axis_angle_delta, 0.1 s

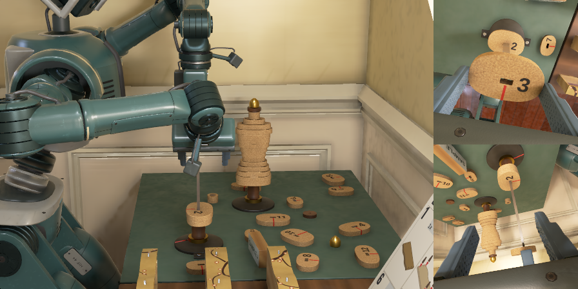R 340 -308 251, 2 73 -68, -100 2 0, 68. L 327 -142 280, 0 0 -100, -4 -100 0, 85. Base. Camera 317 -1600 644, 4 96 -27, 100 -4 0

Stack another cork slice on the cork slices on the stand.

right position: 0.0 0.0 0.0; rotation: -0.30 0.92 0.24 0.1
left position: 0.0 0.0 -0.2; gripper: 8.3
base: 0.0 0.0 0.0
